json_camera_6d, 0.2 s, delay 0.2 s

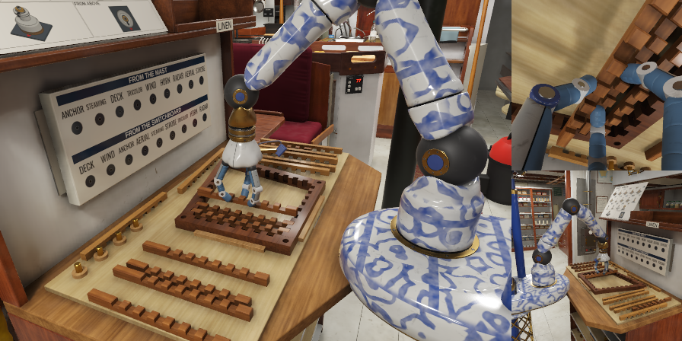R -31 60 865, -1 89 45, -41 41 -82, 36, tips 0 -8 147, 30 17 146, -29 18 147. Base. Camera 487, -2 -90 -43
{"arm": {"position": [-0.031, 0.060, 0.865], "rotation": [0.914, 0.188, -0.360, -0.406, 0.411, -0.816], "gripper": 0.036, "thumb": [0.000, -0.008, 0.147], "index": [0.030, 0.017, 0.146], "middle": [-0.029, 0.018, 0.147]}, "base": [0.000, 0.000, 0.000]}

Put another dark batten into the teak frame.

{"arm": {"position": [-0.028, 0.067, 0.867], "rotation": [0.911, 0.193, -0.365, -0.412, 0.414, -0.812], "gripper": 0.021, "thumb": [0.000, 0.000, 0.143], "index": [0.028, 0.011, 0.145], "middle": [-0.028, 0.012, 0.146]}, "base": [0.000, 0.000, 0.000]}
